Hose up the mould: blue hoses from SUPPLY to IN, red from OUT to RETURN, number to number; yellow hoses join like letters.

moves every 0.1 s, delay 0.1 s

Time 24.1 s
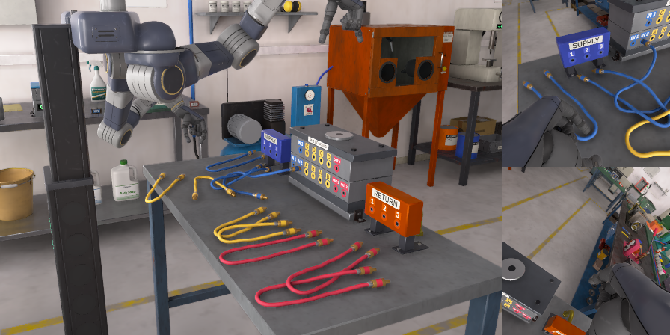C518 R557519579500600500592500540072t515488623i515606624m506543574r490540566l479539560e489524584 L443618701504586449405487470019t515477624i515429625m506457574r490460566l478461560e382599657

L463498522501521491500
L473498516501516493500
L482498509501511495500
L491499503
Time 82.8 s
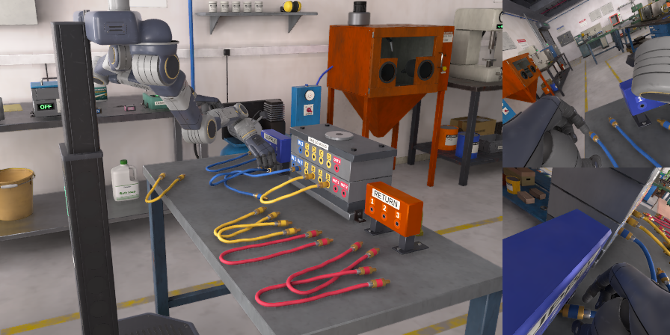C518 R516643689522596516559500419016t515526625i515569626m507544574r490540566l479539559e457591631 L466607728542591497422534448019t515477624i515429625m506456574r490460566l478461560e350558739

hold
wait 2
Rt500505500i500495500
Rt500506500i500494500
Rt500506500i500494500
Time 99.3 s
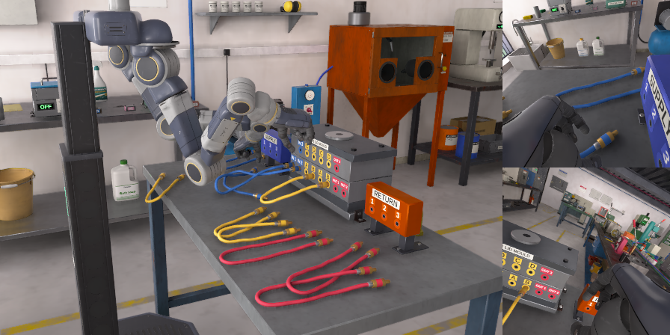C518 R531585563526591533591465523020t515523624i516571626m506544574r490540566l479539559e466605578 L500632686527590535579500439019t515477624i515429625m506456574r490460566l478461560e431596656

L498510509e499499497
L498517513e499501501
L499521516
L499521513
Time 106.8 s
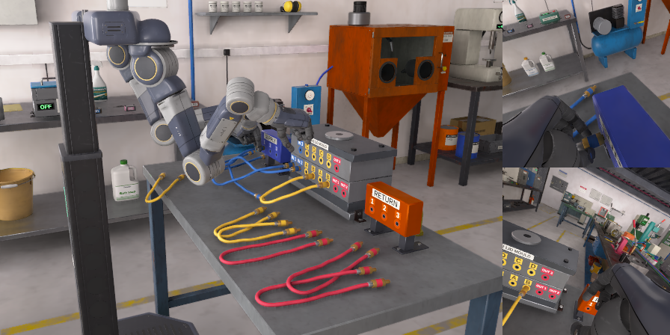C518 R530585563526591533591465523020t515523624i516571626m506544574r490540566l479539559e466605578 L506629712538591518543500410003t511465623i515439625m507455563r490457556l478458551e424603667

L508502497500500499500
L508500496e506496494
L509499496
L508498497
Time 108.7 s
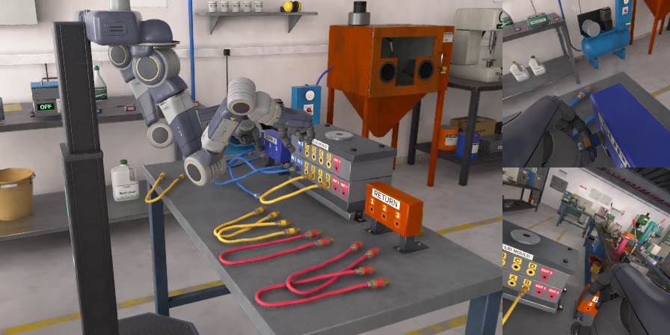C518 R531585563526591533591466523020t515523624i516571626m506544574r490540566l479539559e466605578 L506629712540590515535500406003t514464623i516438625m507455563r490457556l478458551e420605667

Le500503515
Le500502514
Le500501513
Le500501512
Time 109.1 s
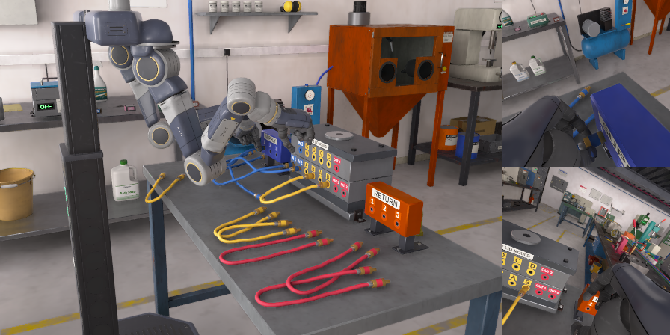C518 R531585563526591533591466523020t515523624i516571626m506544574r490540566l479539559e466605578 L506629712540590515535500406003t514464623i515438625m507455563r490456556l478458551e419606673

Lt503468484
hold
hold
Lt501477490i504526489
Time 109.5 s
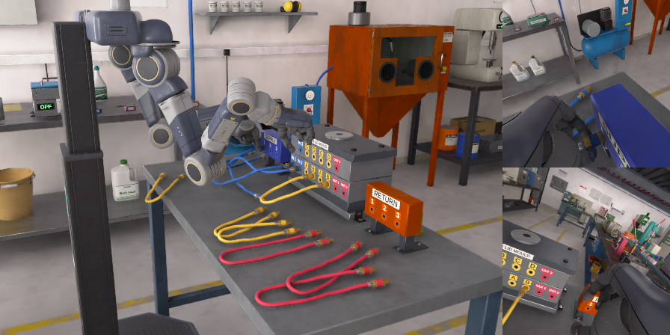C518 R531585563526591533591466523020t515523624i516571626m506544574r490540566l479539559e466605578 L506629712541590515535500406003t514464623i515438625m507455563r490456556l478458551e419606676

Lt500493498i501508498
Lt500501500i499499500
Lt499502500i497498500
Lt499503499i498497499
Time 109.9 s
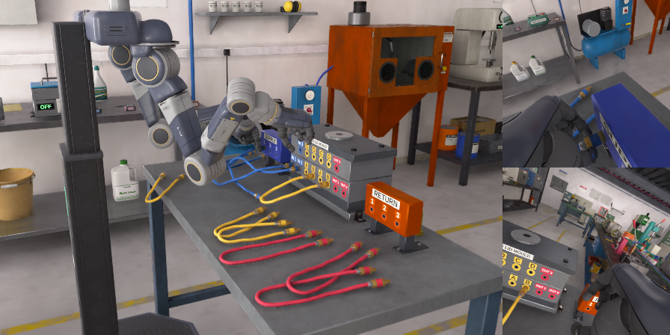C518 R531585563526591533591465523020t515523624i516571626m506544574r490540566l479539559e466605578 L506629712540590515535500406006t514466624i516436626m507455563r490456556l478458551e419606676

Lt500505500i499497500m500500501r500500501
Lt500510500i499492499m500501505r500500503l500500503
Lt501508501i500495500m500501506r500502505l501502505
Lm500500506r500503507l500501503
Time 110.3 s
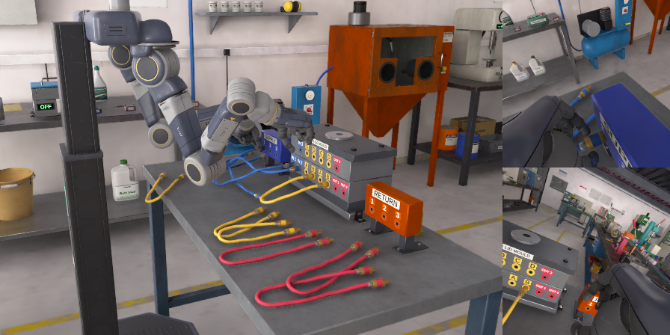C518 R531585563526591533591465523020t515523624i516571626m506544574r490540566l479539559e466605578 L506629712540590515535500406016t514474623i515430625m507456566r490457558l478458553e419607676

Lm500500506r500502505l501502505
L498499500m499500505r500500502
L496495499m499500502r500500502
L494491497500501500500m500500502r500500502
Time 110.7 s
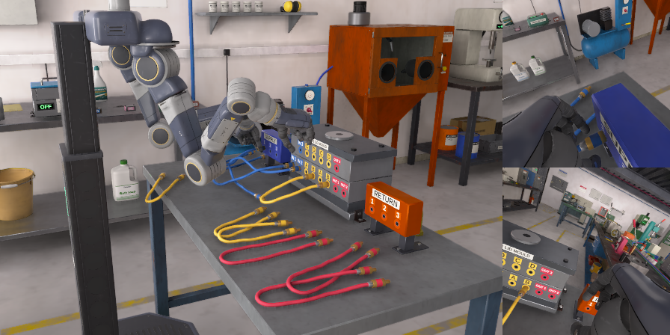C518 R531585563526591533591466523020t515523624i516571626m506544574r490540566l479539559e466605578 L505629711540590515535500406019t514477624i515429625m506456573r490459564l479461558e419607676

L491486490500504500500l500500501
L489483480500509500500
L491484464500517499500
L493487451500523499500
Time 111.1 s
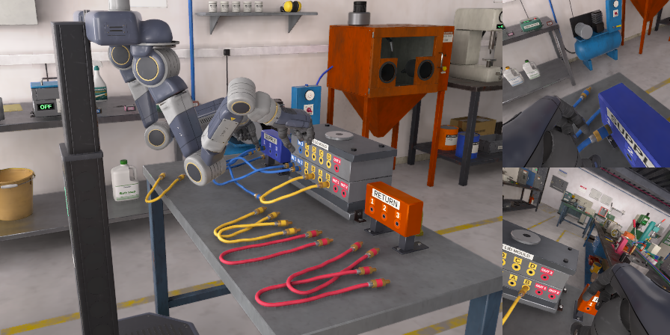C518 R531585563526591533591466523020t515523624i516571626m506544574r490540566l479539559e466605578 L502622704542590510525500403019t514477624i515429625m507456574r490459565l479461559e416608675

L494491444500527499500
L495495440500530499500
L496498438500531498500
L497499438499531498500
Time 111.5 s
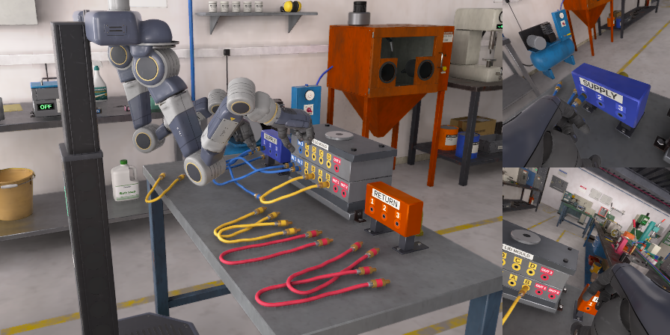C518 R531585563526591533591466523020t515523624i516571626m506544574r490540566l479539559e466605578 L500619678544589492482500402019t514477624i515429625m507456574r490459566l479461560e407610675

L497500439499531499500
L497503440499530499500
L497509445499528499500
L497516451499525499500
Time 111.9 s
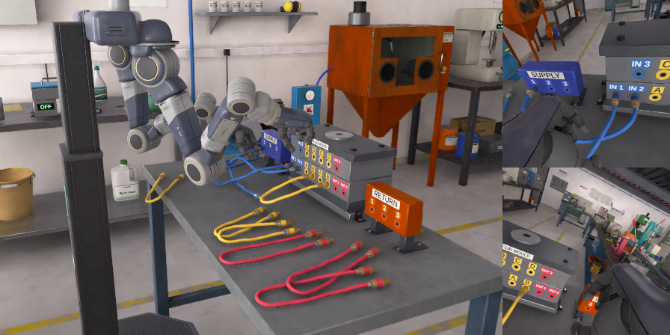C518 R531585563526591533591466523020t515523624i516571626m506544574r490540566l479539559e466605578 L499620650537589472439500420019t514477624i515429625m507456574r490459566l479461560e402611676

L497523458499521499500
L498526465499518499500
L498521476499513500500
L498513486499507500500
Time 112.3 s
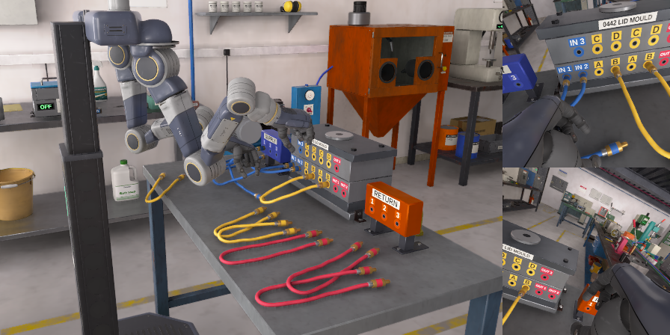C518 R531585563526591533591466523020t515523624i516571626m506544574r490540566l479539559e466605578 L498630631527588461418500443019t514477624i515429625m507456574r490459566l479461560e400612678

L499506494499503499500
hold
L499499502500500500500
hold
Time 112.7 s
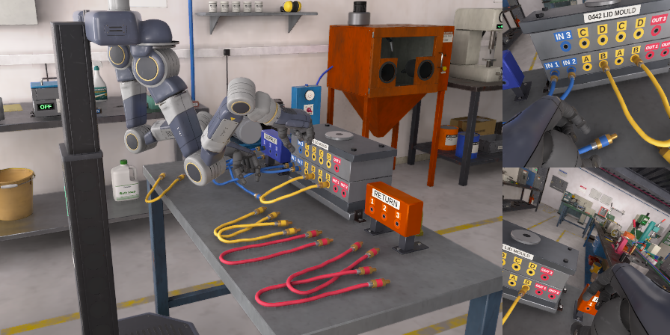C518 R531585563526591533591466523020t515523624i516571626m506544574r490540566l479539559e466605578 L498633628526588459415500447019t514477624i515429625m507456574r490459566l479461560e399612678

L500499501
L500500500
L503505499500499500500
L507510498499497499500
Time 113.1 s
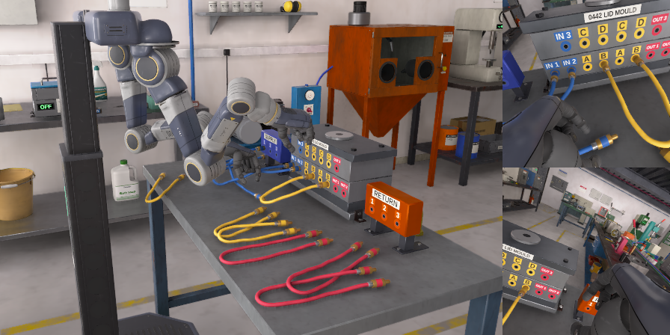C518 R531585563526591533591466523020t515523624i516571626m506544574r490540566l479539559e466605578 L498633628526588460416500446019t514477624i515429625m507456574r490459566l479461560e399612678

L511517497499496499500
L512522497499496499500
L508521498499497499500
L503517499
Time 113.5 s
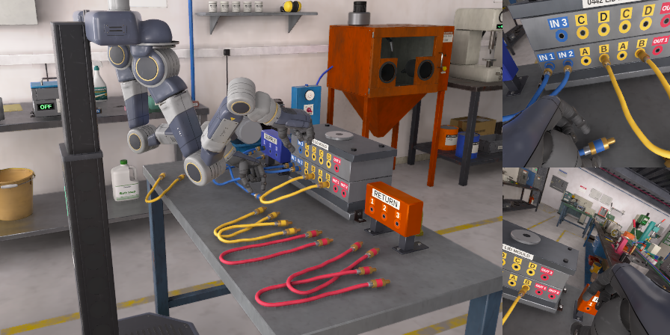C518 R531585563526591533591466523020t515523624i516571626m506544574r490540566l479539559e466605578 L503641627529587460419500442019t514477624i515429625m507456574r490459566l479461560e402611676

L501511500
L499507501
hold
L498502501
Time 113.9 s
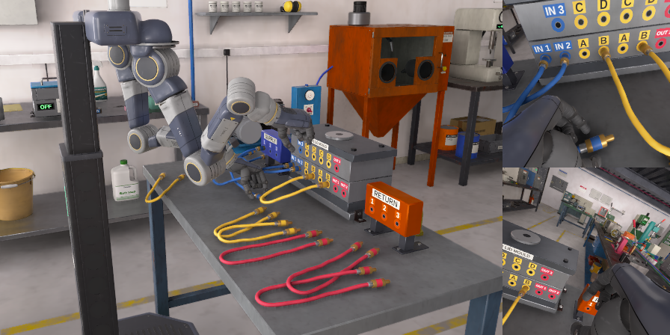C518 R531585563526591533591465523020t515523624i516571626m506544574r490540566l479539559e466605578 L504645627529587460419500442019t515477624i515429625m507456574r490459566l479461560e402611676

hold
Lt500501501
Lt500496501i500505500
Lt500496500
Lt499494500i500505500
Lt499494500i500505500
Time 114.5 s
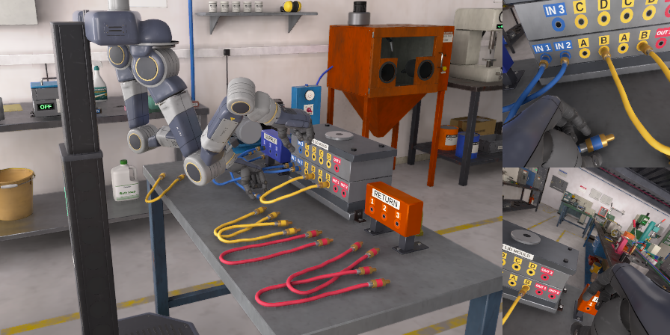C518 R531585563526591533591465523020t515523624i516571626m506544574r490540566l479539559e466605578 L504645627529587459419500442015t516475625i515433626m507456574r490459566l479461560e402611676

Li500505500
Lt498494500i500506500
Lt498493499i500506500
Lt498492499i500506500
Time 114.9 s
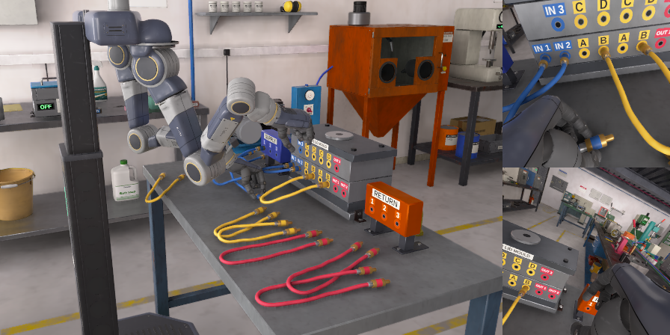C518 R531585563526591533591465523020t515523624i516571626m506544574r490540566l479539559e466605578 L504645627529587459419500442008t517470625i515439626m507456574r490459566l479461560e402611676

Lt499493498i501506498
Lt500484495i503514495m500500497r500500498l500500498
Lt501476491i504522490r500500497
Lt501474489i504524489m500500497l501500497
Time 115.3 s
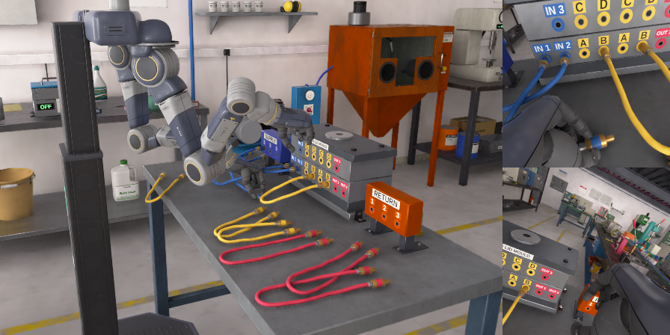C518 R531585563526591533591465523020t515523624i516571626m506544574r490540566l479539559e466605578 L504645627529587460419500442005t517468625i516441626m507456573r490459564l479461559e402611676

L499501501t501474490m500500497r500500497
L499496501m500500497r500500497l501499497
L497491501i503525489m500500497
L491484499t502478492i501521491m500500497r500500497l500500498
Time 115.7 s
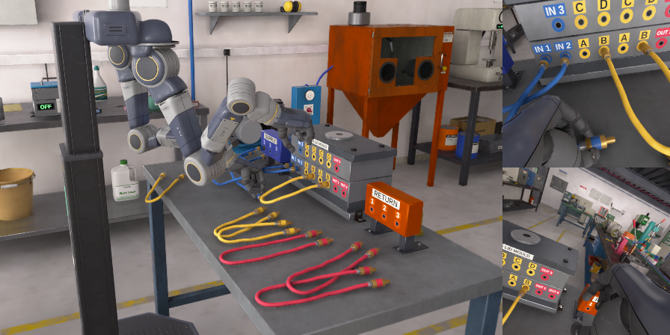C518 R531585563526591533591466523020t515523624i516571626m506544574r490540566l479539559e466605578 L504645627529587460419500441004t515467625i518441626m507456569r490459561l479460555e402611676

L481483496500499500500t503485495i501514495m500500497l500500498
L467487492t503487496i502512496m500500497r500499497l500500498
L455493490500499500500t502486496i502513496m500500497l500499498
L448497490500499500500t502483495i503515495m500500497
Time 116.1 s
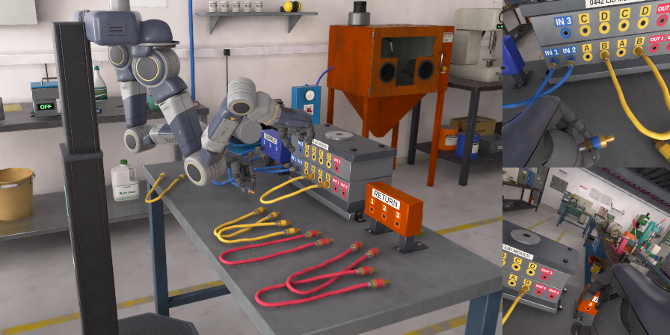C518 R531585563526591533591466523020t515523624i516571626m506544574r490540566l479539559e466605578 L493639624529587460420500440005t516468625i516441626m507456565r490459558l479460553e399612678

L447498493t502481494i503518493m500499498r499499499l500499499
L448498502500502500500t503479493i504521492l500499499
L450497513500503500500t503477491i504523490r499499499
L453494523500503501500t503475490i503525488r500499499
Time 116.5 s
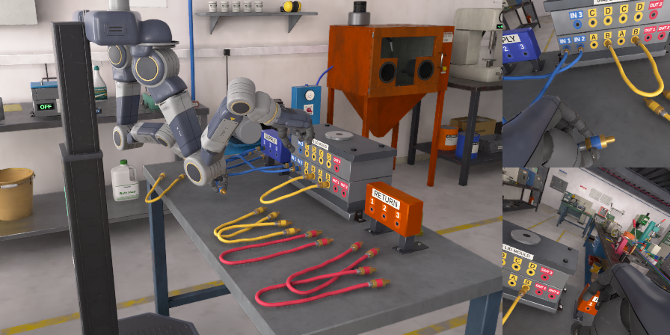C518 R531585563526591534591466523020t515523624i516571626m506544574r490540566l479539559e466605578 L470638623529587460419500441004t516467625i519440626m507455563r490458556l478459551e386612686

L458491530t504475490
L466486536501495500500i505524489
L475481541501489500500e474486522
L483477544500483500500
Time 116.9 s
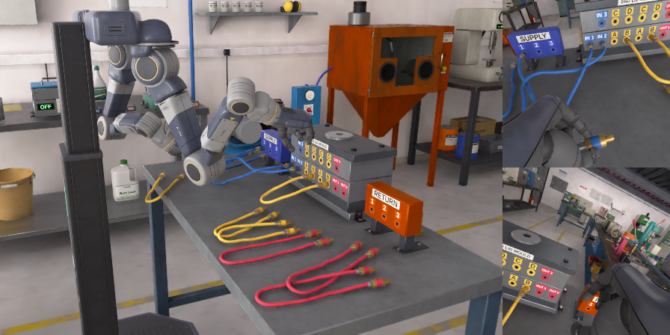C518 R531585563526591533591465523020t515523624i516571626m506544574r490540566l479539559e466605578 L454633638530587462421500438004t516467625i516441625m507455563r490457556l478458551e368606698

L489475546500479500500
L497475546500476501500
L505475543501475501500
L516475540501472500500
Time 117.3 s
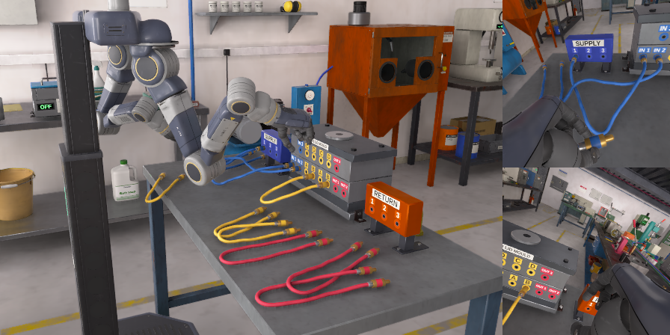C518 R531585563526591533591465523020t515523624i516571626m506544574r490540566l479539559e466605578 L451622658540587473445499417004t516467625i516441625m507455563r490457556l478458551e361602702

L526476538501470500500
L531477537500469501500
L533479535500470501500
L533487529501473500500t502482494i503518494
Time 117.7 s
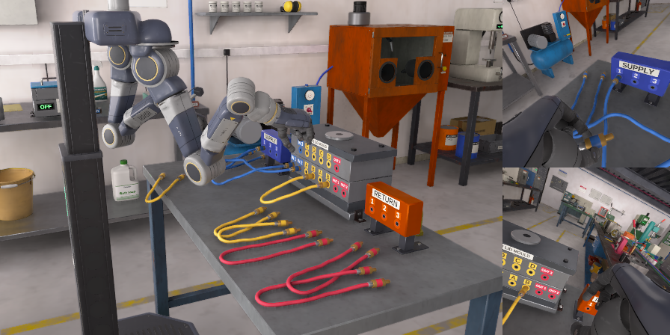C518 R531585563526591533591465523020t515523624i516571626m506544574r490540566l479539559e466605578 L463611676547588493487499401004t517467625i516441625m507455563r490457556l478458551e377610688

L532495525501476500500t501485495i502515495
L535504523500477500500t500488497i502512496e542497479
L541514521500478500500i502513496e539494478
L544521518500483500500t500487496i503514495
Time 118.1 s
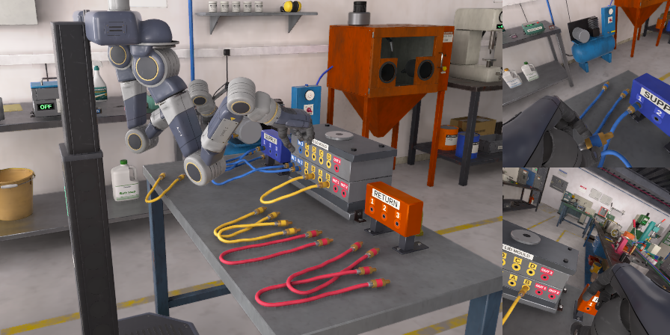C518 R531585563526591533591466523020t515523624i516571626m506544574r490540566l479539559e466605578 L479611687546588511524500403005t518467625i515440626m507455563r490457556l478458551e400611678

L544523519500487500500t500484495i503517494
L539523518500492499500t500482494i503519493
L531522515500496499500t500479493i503521492
L522521510t500477491i504523490
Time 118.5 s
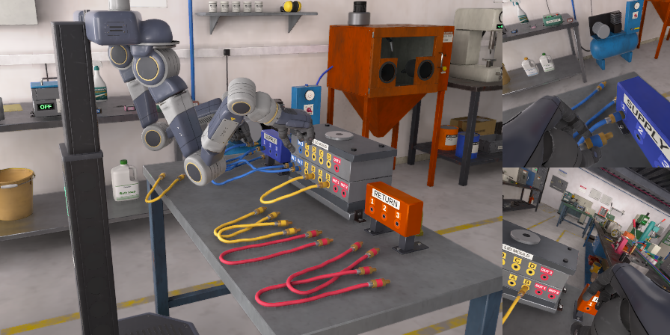C518 R531585563526591533591466523020t515523624i516571626m506544574r490540566l479539559e466605578 L498621696543588519542500409005t519467625i516440626m507455563r490457556l478458551e415608672

L515519507t500475490i505525489
L509515505t499475490
L505510503i501526488
L503506501500501500500t499479492i504521491
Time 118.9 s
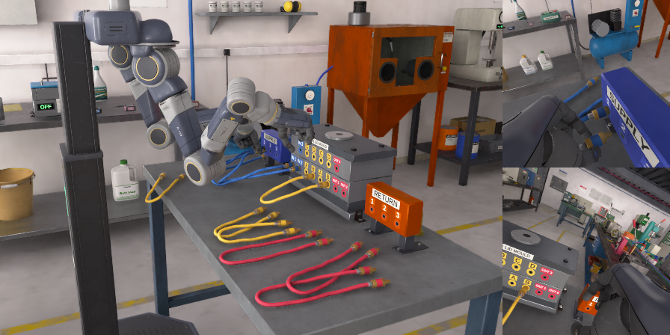C518 R531585563526591533591465523020t515523624i516571626m506544574r490540566l479539559e466605578 L504629698543588520542500409004t519467625i516441626m507455563r490457556l478458551e419606672

L500502501500501500500t498486496i503515495
Lt497489497i502513496
hold
hold
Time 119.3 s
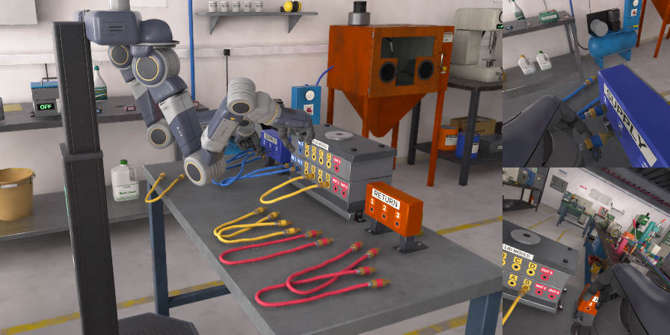C518 R531585563526591533591466523020t515523624i516571626m506544574r490540566l479539559e466605578 L505630699543588519541500409005t518468625i516440626m507455563r490457556l478458551e419606672

L500498499500501500500t498487496
L502498499
L503497499500502500500
L503497499
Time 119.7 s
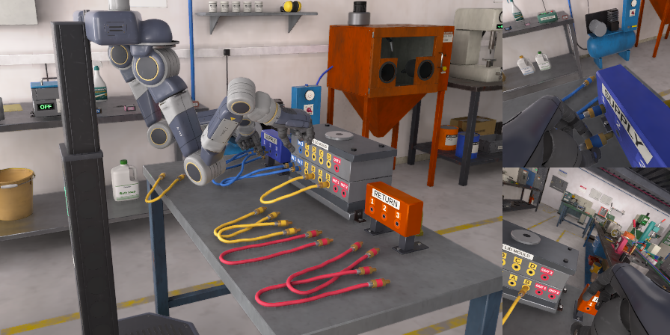C518 R531585563526591533591466523020t515523624i516571626m506544574r490540566l479539559e466605578 L506629698543588519540500408005t518468625i516440626m507455563r490457556l478458551e420606672

hold
hold
hold
L500498501
L501498502
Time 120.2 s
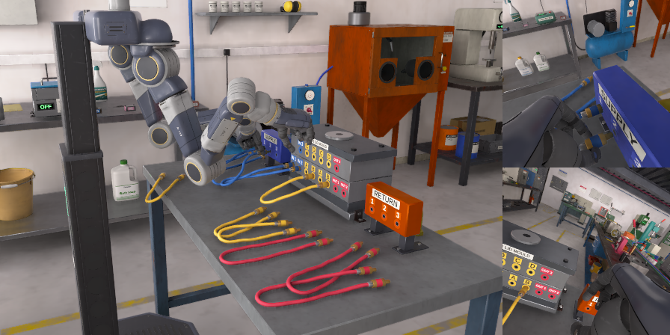C518 R531585563526591533591466523020t515523624i516571626m506544574r490540566l479539559e466605578 L507629698543588518539500408005t518468625i516440626m507455563r490457556l478458551e421605672

L503499503
L504499504
L502499503
Lt498486496i502515495
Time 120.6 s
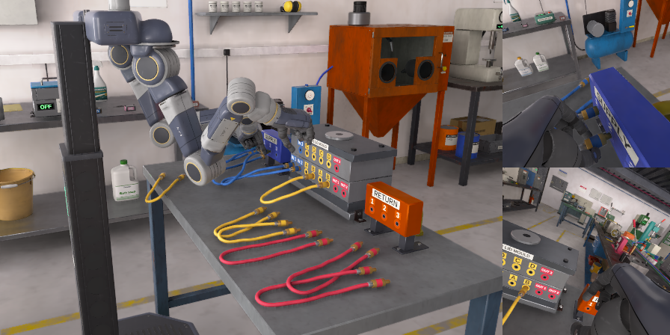C518 R531585563526591533591466523020t515523624i516571626m506544574r490540566l479539559e466605578 L509629699543588518539500408005t517468625i516440626m507455563r490457556l478458551e422605672

Lt499484495i503517494
Lt499482494i503519493
Lt499485495i503516494
L502500501500498500500t500479493i504521491
L504500501500496500500t500475490i505525488
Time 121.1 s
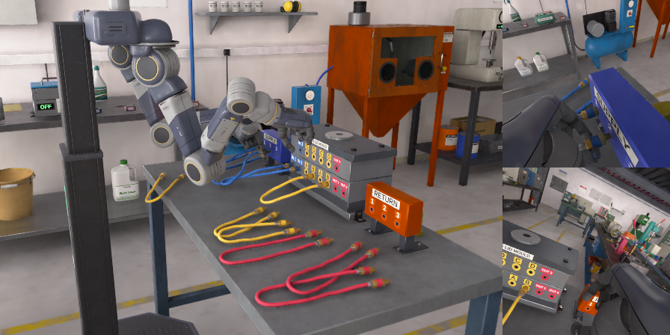C518 R531585563526591533591465523020t515523624i516571626m506544574r490540566l479539559e466605578 L509629699543588519540500408005t517468625i516441626m507455563r490457556l478458551e422605672

L505499501500495499500t501471488i505528486
L507499501500495499500t502468486i506531484
L508499501500495500500t503466484i507534482
L508499501500495499500t504464483i508536480
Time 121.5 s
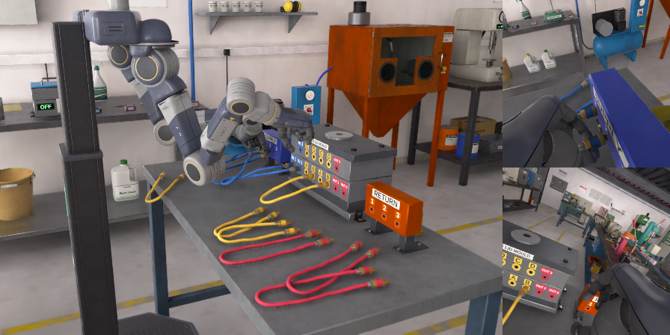C518 R531585563526591533591465523020t515523624i516571626m506544574r490540566l479539559e466605578 L510629699541589522547500412004t516467625i516441625m507455563r490457556l478458551e426603671

L510499501500495499500
L511499501500496499500i508536480
L511497501500498498500
L510497502500499498500
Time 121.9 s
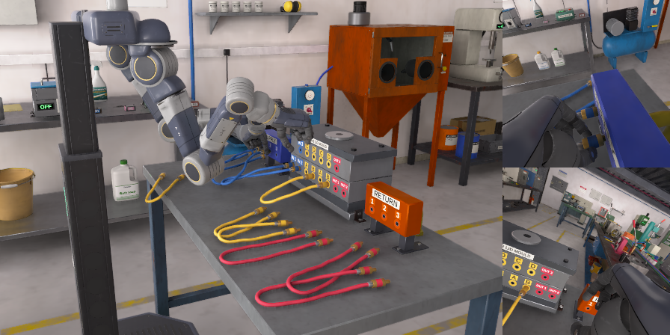C518 R530585562526591534591465523020t515523624i516571626m506544574r490540566l479539559e466605578 L511628699538589525554501416003t513465624i515439626m507455563r490457556l478458551e431600670

L509499503
L509500504
L509502502500501498500
L510502500500500499500
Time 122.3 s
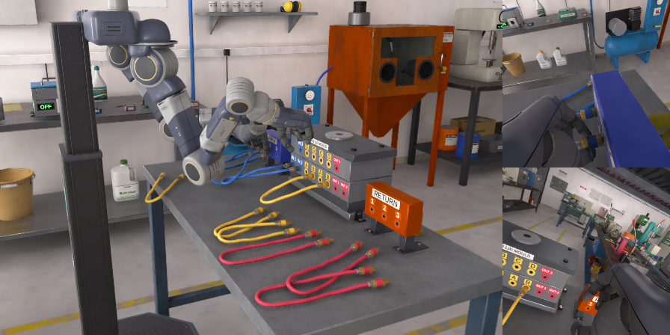C518 R530585562526591534591465523020t515523624i516571626m506544574r490540566l479539559e466605578 L512629700538589526555500417002t512463624i515438626m507455563r490457556l478458551e432599670

L509500498500500499500
L509498497
L508498499
L507498501
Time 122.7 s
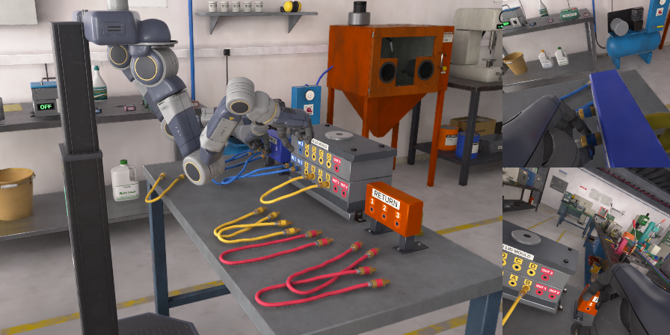C518 R530585563526591533591465523020t515523624i516571626m506544574r490540566l479539559e466605578 L513629699537589527557501418001t512461623i515435626m507455563r490457556l478458551e433598669

hold
L506499500
hold
hold
L503499500500504499500
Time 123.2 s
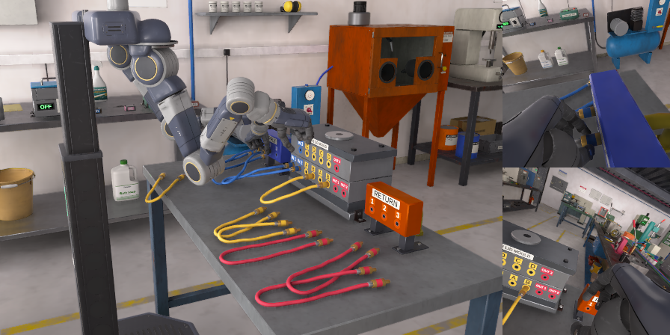C518 R530585563526591533591465523020t515523624i516571626m506544574r490540566l479539559e466605578 L513629699538589527557501418001t512461623i515435626m507455563r490457556l478458551e433598669

L500499501500507499500
L498499501500508499500
L496499500500507499500t506469484i508540480
L496499500
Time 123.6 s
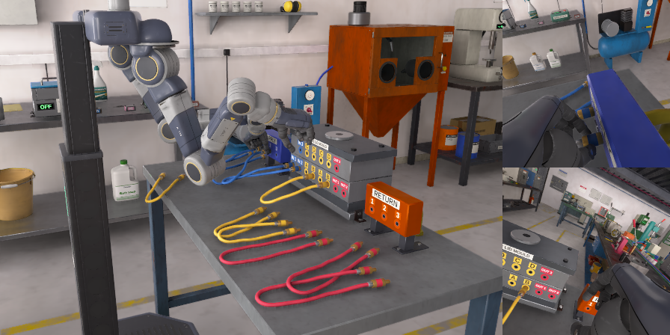C518 R531585563526591533591466523020t515523624i516571626m506544574r490540566l479539559e466605578 L512629699540589524550501413001t514462623i515436626m507455563r490457556l478458551e430600670

L497499500499502499500
Lt503471485i507537483
Lt501478490i505530488m500500499r500499499l500499499
R497499502 Lt500485494i503520493
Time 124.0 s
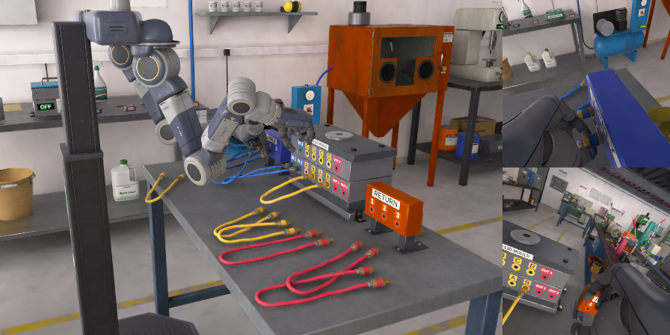C518 R531585563526591533591466523020t515523624i516571626m506544574r490540566l479539559e466605578 L512629700542588522547500412002t515463624i515437626m507455563r490457556l478458551e428602671

R494501509500501503500 Lt500494498i500507498m500499500r499500500l500501500
R490504518500502506500 Lt500499500i499499500m500500501r500501501l500501501
R483507532500504509500 Lt500501500i500497500
R476510545500506513500 Lt500502500i500497500
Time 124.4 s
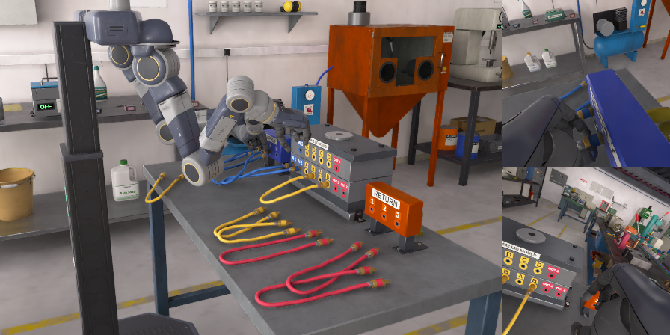C518 R528587568521592533594472520020t515523624i516571626m506544574r490540566l479539559e464606580 L512629699542588522547500412005t515464624i515435627m507455563r490457556l478459551e427602671

R474512553501508515500 Lt500503499i500497499
R475513556501508515500 Lt500512500i500492499m500502503r500502503l501502502
R478513557502507513500 L497497499i500496499m500500506r500502506l501502503
R481514558503507511500 L494492499m500500506r500500505l500500504
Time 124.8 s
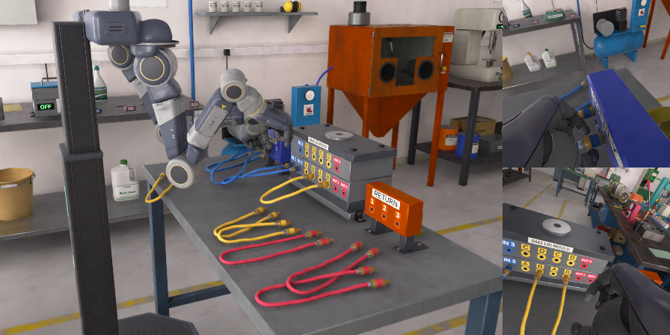C518 R517593592504595532599493509020t515523624i516571626m506544574r490540566l479539559e451610586 L511628699542588522547500412014t515472624i515428626m507456565r490459558l478460552e427602671

R483514559504507510500 L488486501500502500500m499500506r500500503l501500504
R484513559504507510500 L482482505498505500500i500501500m499501505r500500502
R480513557504506508500 L473480517495511500500m500500502r500500502l500500502
R474513554504506506500 L466479530493517500500m500500502r500500502l500500502
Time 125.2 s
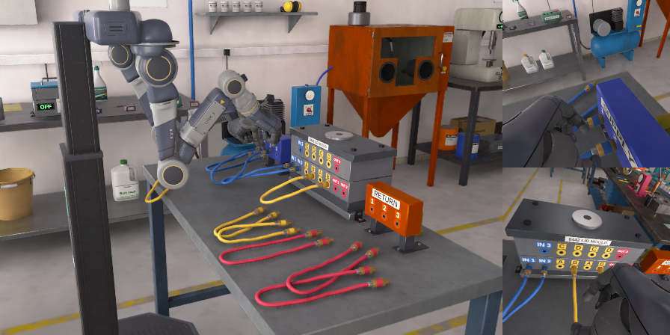C518 R509599618493593537600508499020t515523624i516571626m506544574r490540566l479539559e442612588 L506622700543589517542497409019t515477624i515428625m506457572r490459563l479460557e424604672

R464513548504505504500 L462478538493521501500m500500502r500500502
R456512542504504501500 L461477542494524502500r500500502
R451512538504504500500 L460477542496525503500l500500501
R450513537504504499500 L460477541498524504500r500501501
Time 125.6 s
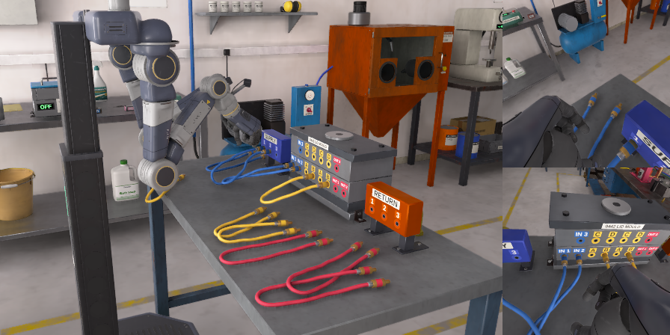C518 R492605639492590543599513492020t515523624i516571626m506544574r490540566l479539559e432612582 L489613717542590493510488401019t515477624i515429625m506457574r490459565l478460558e409610678

R451513536504503499500 L462478541501524504500
R451512535503503499500 L462479540503525503500l501501501
R452511533503503498500 L461478540507525502500
R454511530503502497500 L461478539510525501500
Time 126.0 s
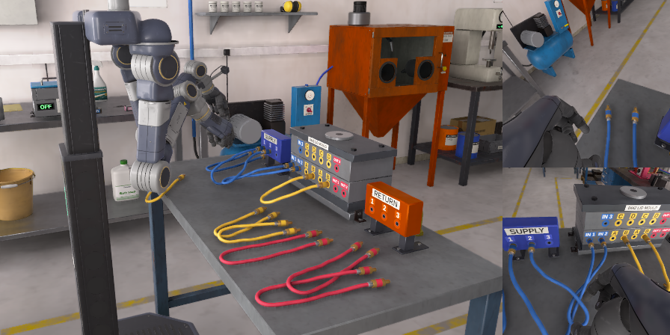C518 R470611656496588547599511488020t515523624i516571626m506544574r490540566l479539559e428611575 L471603735533592481474489404019t515477624i515429625m506457574r490460566l479461560e407610683

R455510527502502496500 L461479538512524499500
R456509525502502495500 L461479537514524497500
R458509524502501495500 L462480535515523495500
R462508522502500496500 L464481533514521493500
